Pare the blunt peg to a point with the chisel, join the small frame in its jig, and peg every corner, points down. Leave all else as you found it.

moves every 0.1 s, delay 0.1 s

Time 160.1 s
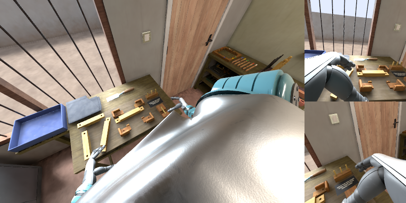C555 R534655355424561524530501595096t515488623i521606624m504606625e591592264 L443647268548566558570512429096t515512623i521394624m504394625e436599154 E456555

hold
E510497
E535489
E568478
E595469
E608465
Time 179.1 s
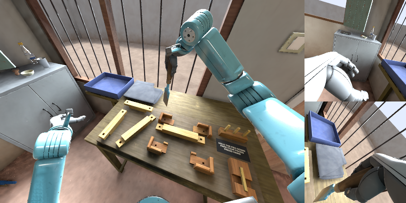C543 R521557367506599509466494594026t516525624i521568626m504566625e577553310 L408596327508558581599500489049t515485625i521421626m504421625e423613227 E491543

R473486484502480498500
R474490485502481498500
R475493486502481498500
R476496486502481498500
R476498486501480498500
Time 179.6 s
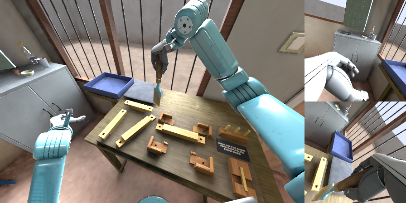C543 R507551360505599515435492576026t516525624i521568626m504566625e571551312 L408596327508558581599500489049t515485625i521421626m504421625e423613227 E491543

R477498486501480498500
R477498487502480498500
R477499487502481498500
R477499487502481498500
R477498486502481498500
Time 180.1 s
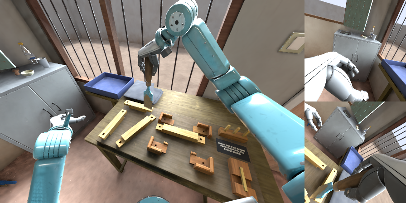C543 R495551353504598519412494548026t516525624i521568626m504566625e565550312 L408596327508558581599500489049t515485625i521421626m504421625e423613227 E491543

R477498486502480498500
R477499486501480498500
R477499487501481498500
R477498487502481498500
R478498487502481498500
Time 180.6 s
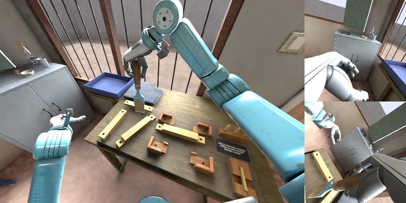C543 R482551346500597522401497514026t516525624i521568626m504566625e557549313 L408596327508558581599500490049t515485625i521421626m504421625e423613227 E491543

R480499488502483499500
R483499490501485499500
R487498492501489499500
R492498495501493499500t501520494
R496498497
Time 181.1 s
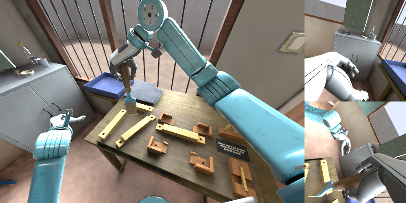C543 R472551341496597525401500485026t516525624i521568626m504566625e549547312 L408596327508558581599500490049t515485625i521421626m504421625e423613227 E491543

hold
hold
B499500499
B496497494
B488491485
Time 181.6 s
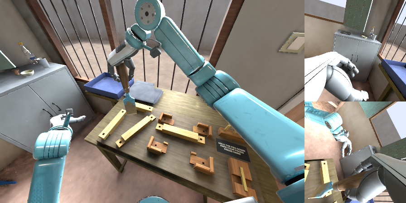C543 R471551340496597525402500483026t515525624i521568626m504566625e548546312 L408596327509558581599500489049t515485625i521421626m504421625e423613227 E491543

B479485475
B470479464
B462474455
B456470448
B451467443
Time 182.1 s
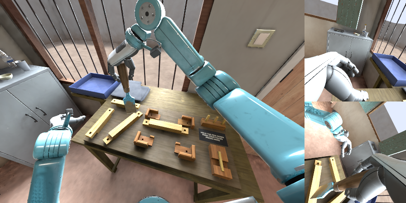C543 R471551341496597525401500483026t515525624i521568626m504566625e548546312 L408596327509558581599500489049t515485625i521421626m504421625e423613227 E491543

B448466438
B446465435
B445464434
B446464436
L500499499 B448466439
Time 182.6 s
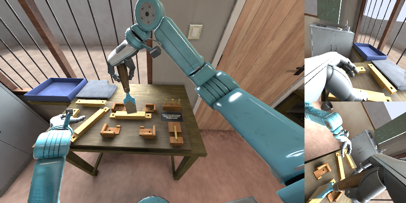C543 R471551341496597525402500483026t515525624i521568626m504566625e548546312 L408596327508558581599500490049t515485625i521421626m504421625e423613227 E491543

B453469444
B458472450
B465476458
B473481467
B481486476
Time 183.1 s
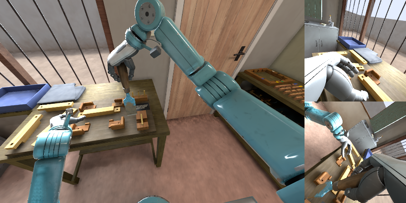C543 R471551341495597525402500483026t515525624i521568626m504566625e548546312 L408596327508558581599500490049t515485625i521421626m504421625e423613227 E491543

B490492487
hold
hold
hold
hold
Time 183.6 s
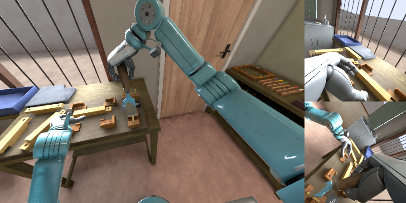C543 R471551340496597525402500483026t515525624i521568626m504566625e548546312 L408596327508558581599500490049t515485625i521421626m504421625e423613227 E491543

hold
hold
hold
Lt500501500i500499500
Lt500506501i499493501m500510496
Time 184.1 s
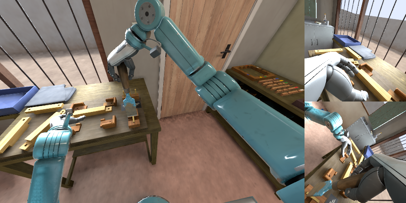C543 R471551340496597525402500483026t515525624i521568626m504566625e548546312 L408596327509558581599500489049t515485625i521421626m504421625e423613227 E491543

Lt500515501i497483501m500525482
Lt500522499i495479499m501532463
Lt500520498i495482497m502524460
Lm502511470
hold
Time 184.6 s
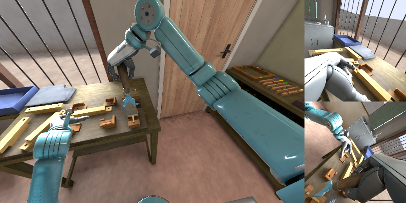C543 R471551341496597525402500483026t515525624i521568626m504566625e548546312 L408596327509558581599500489065t515506625i516399625m505454590e423613227 E491543

Lm500500493
Lt500501500i500499500
Rt503519495m500495498
hold
R500499500 L501500500500501501500t500494501i500505501
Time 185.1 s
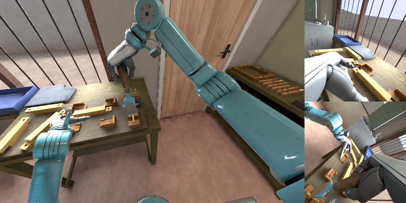C543 R471551341496597525401500483026t515525624i521568626m504566625e548546312 L408596327509558581599500489072t515512623i515394624m506456574e423613227 E491543

R500500501 L502500500500502503500
R499501503 L505501501500503506500t500494501i500506501
R499503505499499500500 L508502502499505510500t500495501
R498505507 L511503503499507513500i500499499
R498506509498499500500 L512504503499508516500
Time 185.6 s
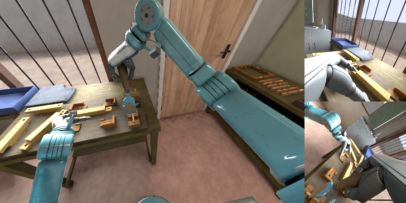C543 R471552342496597524402500482026t516525624i521568626m504565625e548546312 L410596327507559581598508485060t515506624i515406627m506456574e422613226 E491543

R498506510 L513505503499509517500i500496498
R498506510499499499500 L514505503499509518500t500500499i500496498e487496492
R498506510499499499500 L514504503499509517500t500498500i500491498
R497506509499499500500 L514504503499509517500t500497500
R497507509498499500500 L514505503499510518500t500496500
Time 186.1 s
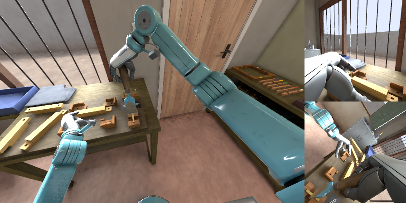C543 R470556347496598521402500481026t516525624i521568626m504565625e545546312 L417599329501562579588537470057t515502625i515405627m506456574e417612222 E491543

R498507510 L514505503499510518500i500497499
R498506510499499500500 L514504504499509517500t500497500
R498506510499499500500t501519495 L514504504499509517500t500497500e488495501
R497506510498499500500 L514504503499509518500e486495501
R497506510 L513505503499510518500t500497499
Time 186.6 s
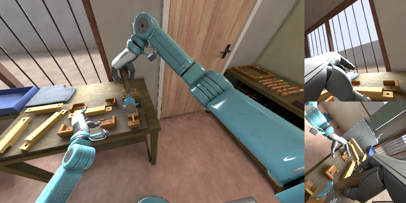C543 R469561352496598518402500479026t516525624i521568626m504565625e542545311 L424601331494563578566561456054t515498625i515401626m506456574e411610220 E491543

R498505509499499499500e492491498 L514504503499510517500
R499505507499499499500e495489499 L514504503499509517500t500496500
R499503506e496490499 L514505503499509517500t500495500
R499502504e497494500 L514505503499509518500t500494500
R499500502e498495501 L514504503499509518500
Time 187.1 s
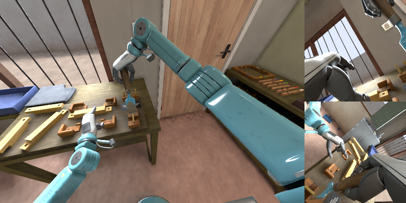C543 R468564357497599516403500477026t515525624i521568626m504565625e538541310 L431604333487561578535577446049t515492624i515401626m506456574e406607221 E491543

L514504503499510518500t500496500
L514504503499510517500t500497500
R500499500499500500500 L514505503499509517500t500497500
L514505503499509517500t500497500
L514505503498509518500
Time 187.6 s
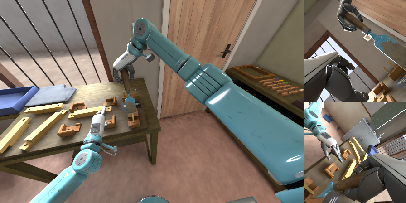C543 R467565357497599515403500477026t515525624i521568626m504565625e538540310 L438606334481557580499581442043t515487624i515401626m506456574e401605224 E491543

R500498499 L513505503498509518500t500498500
L514505503499510517500t500498500e489491511
L513505503499510517500
L514505503499509518500t500498500
L514505503499509518500
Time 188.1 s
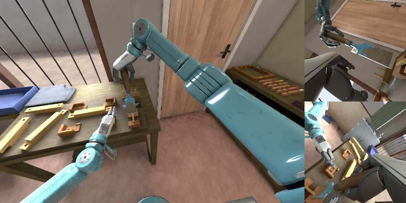C543 R467565357497599515403500477026t515525624i521568626m504565625e537539310 L445608336477552582464574443040t515484624i515400626m506456574e397601230 E491543

L514505503498510517500
L513504503498510517500t500503500
L513504503499509517500t500495499i500507501m500500499
L513505503499509518500t500501500i500499500m500501500
L514505503499509518500t500499500i500500499
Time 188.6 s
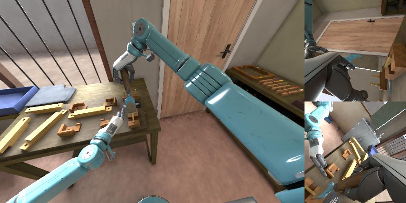C543 R467565357497599515403500477026t515525624i521568626m504565625e537539310 L452611338475546585434556450039t516483624i515402626m506456574e394597236 E491543

L513505503499509517500t500499500m500500501
L513505502498509517500t500499501i500499499
L513505502498510518500t500499500i500497498
L513505503499510518500t500499500i500496498e495484523
L513505504499509517500t500498500i500491498
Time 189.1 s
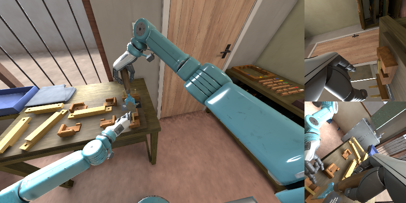C543 R467565357497599515403500477026t515525624i521568626m504565625e537539310 L459613340475540588412530462034t515481624i515407627m506456575e391592246 E491543

L513506504498508516500
L513508504498508514500
L513511505499506511500t500498500
L512514506499504508500
L511516506t500498500
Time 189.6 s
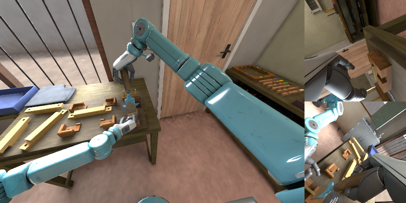C543 R467565357497599515403500477026t515525624i521568626m504565625e537539310 L466617342478535591403504475036t515479624i515399625m506456575e392586256 E491543

L509516506500501501500
L507513505
L504508503
Lt500503500
Lt501490498i500514503m500500498
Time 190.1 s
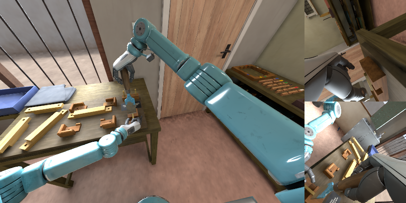C543 R467565357497599515403500477026t515525624i521568626m504565625e537539310 L470624345479534592403500477034t515477624i515399625m506456575e398590258 E491543

Lt500502500i500501500m500500499
Lt499500500i500501499
Lt499502501m500500501
Lt500501500i500496498
Lt500499500
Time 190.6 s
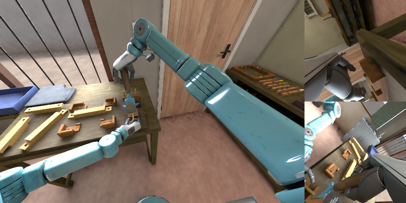C543 R467565357497599515403500477026t515525624i521568626m504565625e537539310 L470624345479534591403500477030t515477624i515407627m506456574e398590258 E491543

Lt500498500
Li500491498
Lt500498500
Lt500498500
Lt500498500
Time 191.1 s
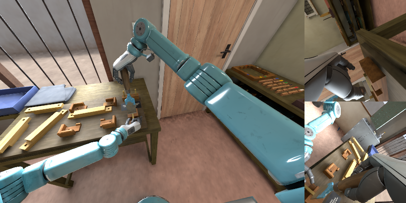C543 R467565357497599515403500477026t515525624i521568626m504565625e537539310 L470624345479534591403500477031t515474624i515400626m506456574e398590258 E491543

Lt500498500
Lt500498500
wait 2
Lt500499500
Lt500499500
Lt500499500
Lt501491497i500513503m500500499
Lt500501500i500501500m501500500
Lt500500501i500501499
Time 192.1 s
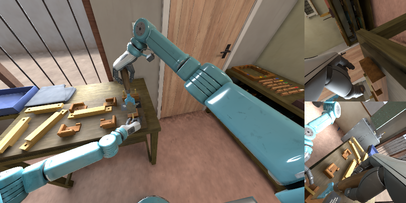C543 R467565357497599515403500477026t515525624i521568626m504565625e537539310 L470624345479534591403500477025t515469624i515402626m506456574e398590258 E491543

Lt499503501
hold
Lt500498500m499500500
hold
Li500491498
Lt500498500
Lt500498500
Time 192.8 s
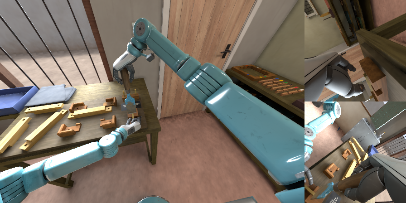C543 R467565357497599515403500477026t515525624i521568626m504565625e537539310 L470624345479534591403500477022t515468624i516405627m506456574e398590258 E491543

Lt500498500
Lt500498500
Lt500498500
Lt500498500
Lt500498500
Lt501492497i500511503m500500499
Lt502479490i500527503m500500497
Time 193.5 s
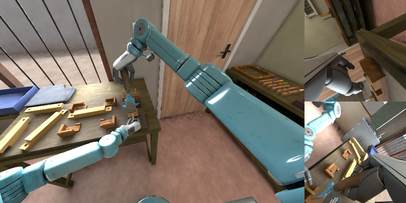C543 R467565357497599515403500477026t515525624i521568626m504565625e537539310 L470624345479534591403500477020t516463624i516399625m506456574e398590258 E491543

Lt499501500i499501499m500500501
Li500491497m500500501
hold
Li500491497
Lt500501501i500494498
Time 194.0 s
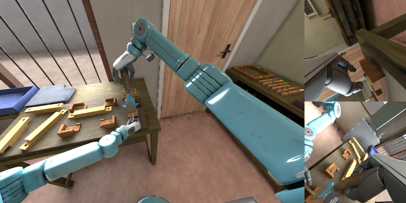C543 R467565357497599515403500477026t515525624i521568626m504565625e537539310 L470624345479534591403500477015t515463624i515408627m506456574e398590258 E491543

Li500495498
Lt502490497i500504501m500500499
Lt501500500i500493498m500500501
Li500494498m500500501
hold
Lt499502501
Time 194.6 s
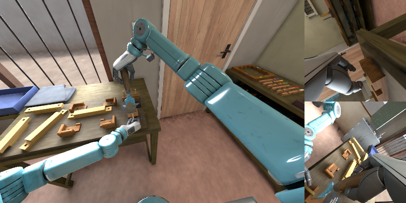C543 R467565357497599515403500477026t515525624i521568626m504565625e537539310 L470624345479534591403500477015t516461624i516407627m506456575e398590258 E491543

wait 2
Lt501496498i500497499m500500499
Lt502482492i500513501m500500497
Lt500501500i500496498m501500500
Lm500500501
Li499487497
hold
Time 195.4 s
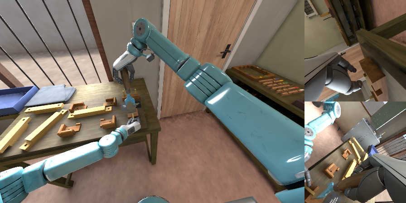C543 R467565357497599515403500477026t515525624i521568626m504565625e537539310 L470624345479534591403500477012t515460624i516409628m506456574e398590258 E491543

Li500494498
Li500495498
Lt501489496i500504501m500500499
Lt500507500i500491498
R501499500 Lt500511501i500496498m501500500
R501500501 Li500501498m500500501
R500501502e501497499 Li500508499
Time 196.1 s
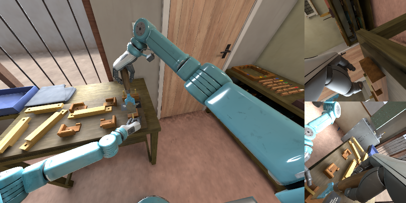C543 R467565357497599515403500477026t515525624i521568626m504565625e537539310 L470624345479534591403500477020t515465624i515404626m506456574e398590258 E491543

R500502502e501495500 Li500509499
R500501502e501496499 Li500510500
R501501502e500497500 Li500512500
Re499497501 Li500512500
R500499501 Li500512500
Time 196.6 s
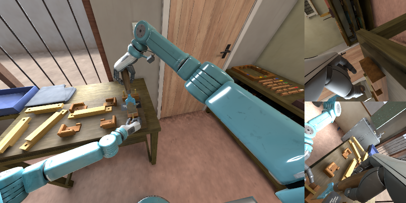C543 R468567359497599515403500477026t515525624i521568626m504565625e537538310 L470624345479534591403500477018t515471625i515419626m506456575e398590258 E491543

R500498500 Li500512500
Lt501490497i501509498m500500499
Lt500501500i499500500
L499500500500500501500t500499500i500503500
L497501500499500503500t500492498i501512498m500500498
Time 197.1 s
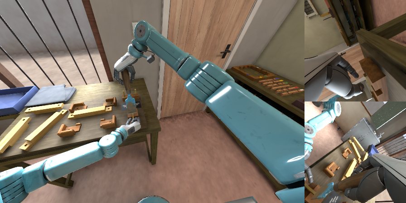C543 R468567359497599515403500477026t515525624i521568626m504565625e537538310 L470624345479534591403500477006t516467623i516434625m506456574e398590258 E491543

L496502499499500504500t500503500i500501500m500500499
L495503499499500504500i500498501m500500501
L495503499499500504500i499495501
R500500500 L495503499499500505500t500503501
R500502500 L495503500499500505500
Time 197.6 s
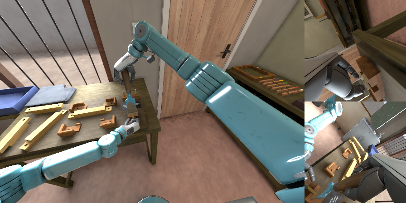C543 R468567359497599515403500477026t515525624i521568626m504565625e537538310 L468625345476534591403494477010t515471624i516435626m506456574e397588259 E491543

R500503499e504499501 L495503500499500505500
R500502499e505498501 L496504499499500504500
R501500498e506499501 L498504499
R501501496i500483494 L499505500
R501502496 L499507500
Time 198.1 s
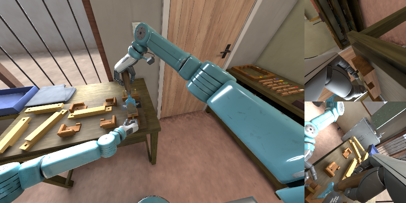C543 R468568359497599515403500477026t515525624i521567626m504565625e539538311 L466627345474533591404487477011t515472624i515435625m506456574e396586260 E491543

R501502496 L499508500i500499501
R501503497
R501503498
Li500498500
R500503501 Li500497500
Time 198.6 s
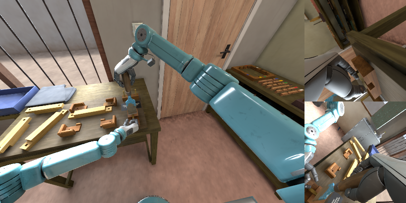C543 R468568357497599515403500478026t515525624i522567625m504565625e542540312 L466627345475532591403487477010t515472625i515436625m506456574e396587260 E491543

hold
hold
R500505499501501500500 Li500497501
R500507497502502500500
R501508496502502500500
R501510496501502500500t504520495m500497499 Li500497501
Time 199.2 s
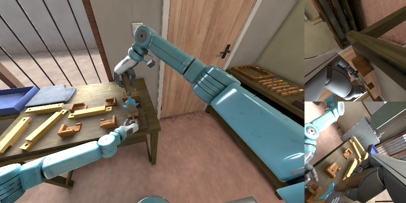C543 R468569356496598517402500479026t514525624i522566625m504565625e544541313 L466627345474532591403487477011t515472625i515436625m506456574e396587260 E491543

R501511497502502500500 L499508500
R501513497502502500500 Li500496501
R501514497501503500500
R501515498501502499500t503521494i499487496m501496498
R501515500500501499500
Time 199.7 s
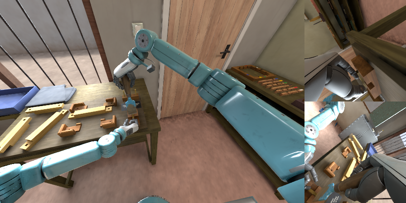C543 R468569353496597522402500483025t513525624i522566625m504565624e549544314 L466627346474532591403487477011t515472625i515435626m506456574e396587261 E491543

hold
Li501496500
hold
hold
R502513503499496499500t504516496i499490498m500497499
R502513503499493499500t504513497i499492498m500498500
